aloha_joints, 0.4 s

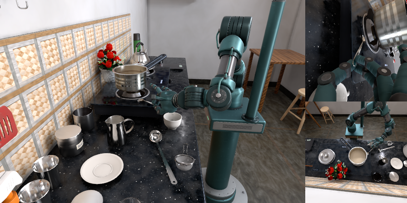R joints -71 46 100 80 35 90, 437 334 125, 63 -64 -44, -2 -58 82, 0, tips 0 -9 144, 35 85 142, 12 6 146, -12 2 145, -35 85 142. Camera 361 1170 545, 10 -89 -44, -99 -11 0
[-1.231, 0.808, 1.739, 1.392, 0.611, 1.572, 0.00, 0.000, -0.009, 0.144, 0.035, 0.085, 0.142, 0.012, 0.006, 0.146, -0.012, 0.002, 0.145, -0.035, 0.085, 0.142]

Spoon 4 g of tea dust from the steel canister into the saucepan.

[-1.233, 0.732, 1.776, 1.392, 0.576, 1.516, 0.00, 0.000, -0.007, 0.143, 0.035, 0.088, 0.140, 0.012, 0.005, 0.146, -0.012, 0.002, 0.146, -0.035, 0.088, 0.139]
